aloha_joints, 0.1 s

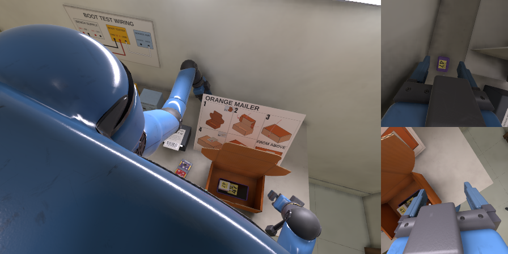R joints -15 -23 132 -6 -86 14, 353 -162 956, 42 0 -91, 0 -100 0, 94. L joints 29 30 58 28 -88 -88, 579 381 905, 24 -41 -88, -85 -52 0, 70. Torso joints 767. Base. Camera 49 45 1680, 38 32 -87, 67 -74 1
[0.504, 0.524, 1.016, 0.486, -1.539, -1.536, 0.74, -0.260, -0.398, 2.298, -0.104, -1.494, 0.245, 1.00, 0.767, 0.000, 0.000, 0.000]

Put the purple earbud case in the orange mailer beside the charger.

[0.503, 0.521, 0.998, 0.482, -1.517, -1.544, 0.74, -0.260, -0.399, 2.298, -0.104, -1.494, 0.245, 1.00, 0.767, 0.000, 0.000, 0.000]
